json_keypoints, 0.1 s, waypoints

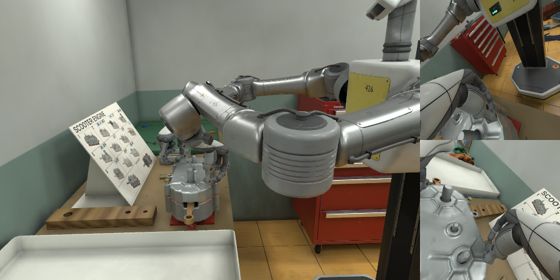R 682 -73 895, -1 -1 -100, 79 61 -1, 0, tips 18 39 122, 20 63 123, 7 47 71, -11 44 63. L 549 76 892, 1 0 -100, 65 76 0, 0, tips 18 -41 122, 19 -61 123, 7 -47 69, -11 -45 62. Base. Camera 546 822 1243, 2 -96 -30, -100 -1 -4
{"right": {"points": [683.6, -71.7, 1014.7, 674.4, -78.8, 894.9, 690.3, -66.6, 894.6], "thumb": [17.9, 39.5, 121.7], "index": [19.7, 62.8, 123.0], "middle": [7.1, 46.8, 70.5], "ring": [-11.1, 44.3, 62.8]}, "left": {"points": [548.2, 76.2, 1011.9, 555.7, 83.7, 891.9, 542.6, 68.5, 891.8], "thumb": [18.1, -40.9, 121.8], "index": [19.3, -61.2, 123.0], "middle": [7.1, -46.9, 69.2], "ring": [-10.6, -44.8, 61.6]}, "base": [0.0, 0.0, 0.000]}

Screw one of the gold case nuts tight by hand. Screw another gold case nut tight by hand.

{"right": {"points": [682.7, -70.3, 1013.2, 672.0, -71.9, 893.3, 692.5, -69.4, 893.2], "thumb": [17.8, 38.6, 122.3], "index": [19.5, 63.7, 123.0], "middle": [7.1, 46.8, 72.1], "ring": [-11.1, 44.4, 63.1]}, "left": {"points": [550.2, 74.2, 1012.7, 560.1, 77.3, 892.7, 541.2, 70.9, 892.7], "thumb": [18.0, -40.5, 120.9], "index": [19.4, -62.3, 123.1], "middle": [7.1, -46.9, 71.6], "ring": [-10.6, -44.5, 62.8]}, "base": [0.2, -0.3, 0.000]}
